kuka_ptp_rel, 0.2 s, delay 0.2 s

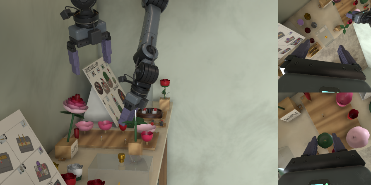R joints 51 48 -122 107 -10 -60 -44, 313 -253 111, 41 -13 -90, -31 -95 0, 51. L joints 75 47 -88 127 -70 -9 -60, 352 106 382, 0 -32 -95, -72 -66 23, 94. Torso joints 685. Base. Camera 65 1270 565, 12 -97 -22, -99 -13 0

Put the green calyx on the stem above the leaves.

R: PTP_REL {A1 -6.07, A2 -0.04, A3 11.41, A4 4.59, A5 -14.69, A6 -5.28, A7 7.37}
R: GRIP(46.8)
L: PTP_REL {A1 0.10, A2 -0.01, A3 0.06, A4 0.03, A5 -0.07, A6 0.10, A7 0.08}
